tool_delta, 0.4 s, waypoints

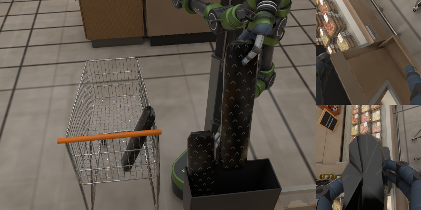R 248 645 891, -45 80 -40, -18 36 92, 43, tips 0 -24 144, 12 36 146, -12 37 146. L 258 1336 1100, -38 80 -46, 50 60 62, 126, tips 0 75 145, 12 -74 147, -12 -74 147. Camera 2346, -1 68 73, 100 2 0

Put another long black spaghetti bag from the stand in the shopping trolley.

R519562478488497508485t500523491i500478495m500476495 L500500500500500500500
